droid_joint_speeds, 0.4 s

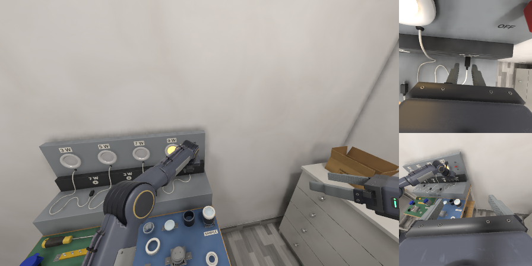R joints 16 -36 -24 99 31 77 120, 266 -385 330, 82 37 -43, 32 -93 -20, 110. L joints -31 63 -1 43 -33 64 39, 677 -62 68, 44 1 -90, 1 -100 0, 30. Torso joints 428. Base. Camera 63 -18 594, 89 -16 -43, -17 -98 0

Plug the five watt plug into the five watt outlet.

[0.00, 0.01, 0.00, 0.00, 0.00, 0.00, 0.00, 0.00, 0.11, -0.71, -0.02, 1.06, -0.03, -0.38, -0.02, 0.73, 0.000, 0.000, 0.000, 0.000]
